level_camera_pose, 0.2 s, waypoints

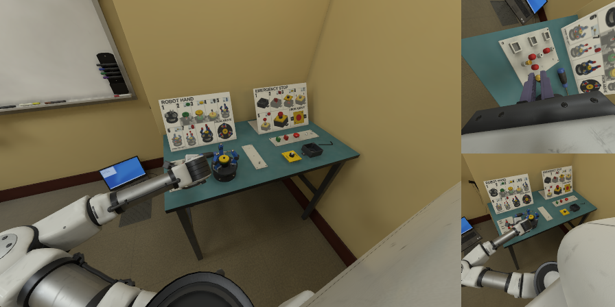R -176 481 445, -37 70 61, -6 -67 74, 11. Base. Head -26 41. Camera 1451, 0 65 76, 100 0 0
R456620361463570561494433574011 B500500500 E500500

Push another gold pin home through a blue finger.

R462620355459571557452430553000 E501500
